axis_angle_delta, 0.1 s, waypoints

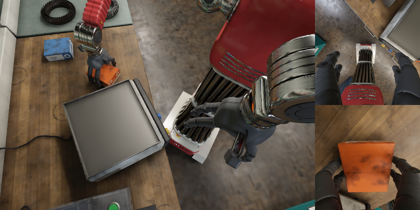R 352 -551 32, 0 0 -100, -100 -7 0, 112, tips 18 -65 147, 18 63 147, -18 63 147, -18 -63 147. L 470 -32 348, 0 0 -100, 0 -100 0, 126, tips 18 74 147, 18 -74 147, -18 -74 147, -18 74 147. Camera 641 -128 729, -38 -15 -91, -52 85 7

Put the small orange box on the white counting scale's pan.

right position: 0.0 0.0 0.1; rotation: -0.25 -0.38 -0.89 0.6; gripper: 10.6; thumb: 0.0 0.3 0.0; index: 0.0 -0.4 0.0; middle: 0.0 -0.4 0.0; ring: 0.0 0.4 0.0
left position: 0.0 0.0 0.0
